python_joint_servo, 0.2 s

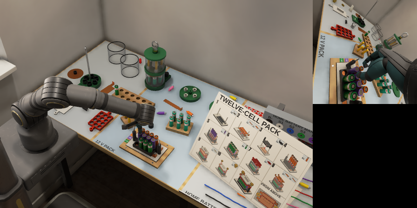R joints 96 40 44 97 11 60 -109, 326 -297 935, 0 0 -100, 71 70 0, 16, tips 13 20 104, 13 60 105, 5 36 62. Torso joints 566. Base. Camera -459 -913 2029, 60 40 -69, 56 -83 0
arm.servo_j([1.683, 0.699, 0.769, 1.700, 0.190, 1.055, -1.894])
arm.gripper.move(0.016)
arm.move_thumb(0.013, 0.020, 0.104)
arm.move_index(0.013, 0.060, 0.105)
arm.move_middle(0.005, 0.036, 0.062)
torso.move(0.566)
base.move(0.000, 0.000, 0.000)

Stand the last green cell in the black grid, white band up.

arm.servo_j([1.630, 0.598, 0.833, 1.851, 0.277, 0.911, -1.782])
arm.gripper.move(0.015)
